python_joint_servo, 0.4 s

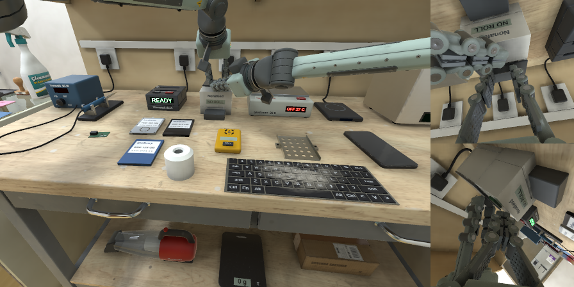R joints 113 26 -114 90 -134 17 -140, 751 67 94, 72 61 -32, -68 56 -47, 0. L joints 121 14 -118 63 -83 59 -131, 802 70 103, 64 0 -76, 0 100 0, 29. Torso joints 161. Camera 157 9 245, 86 9 -51, 10 -99 0
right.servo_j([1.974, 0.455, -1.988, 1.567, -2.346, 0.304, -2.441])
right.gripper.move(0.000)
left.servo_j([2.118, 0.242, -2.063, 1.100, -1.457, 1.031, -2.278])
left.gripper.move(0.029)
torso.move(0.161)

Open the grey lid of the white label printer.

right.servo_j([1.969, 0.444, -2.004, 1.559, -2.335, 0.303, -2.444])
left.servo_j([2.124, 0.229, -2.046, 1.058, -1.442, 1.054, -2.311])
left.gripper.move(0.021)
